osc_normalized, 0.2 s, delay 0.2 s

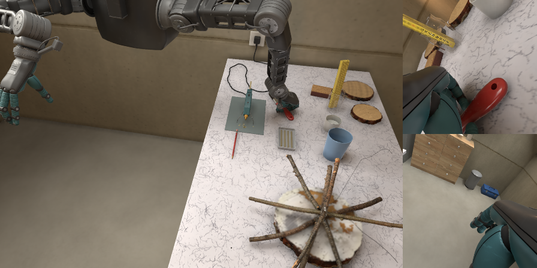R 597 30 355, 4 7 -100, 100 -9 3, 96, tips 15 -12 123, 21 106 124, 4 106 125, -13 107 122. L -155 659 -1, -26 -19 -95, 59 -81 0, 11, tips 17 -27 106, 18 -63 108, 6 -43 75, -10 -40 66. Base. Camera 1028 726 870, -68 -29 -67, -39 92 0

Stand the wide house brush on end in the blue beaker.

[0.000, 0.000, 0.000, 0.000, 0.000, 0.000, -1.00, 0.000, 0.000, 0.000, 0.000, 0.000, 0.000, 0.000, 0.000, 0.000, 0.000, 0.000, 0.000, 0.000, 0.000, 0.000, 0.000, 0.000, 0.000, 1.00, 0.006, -0.056, -0.024, 0.015, 0.067, -0.034, 0.000, 0.000, -0.010, 0.000, -0.001, -0.019, 0.000, 0.000, 0.000]
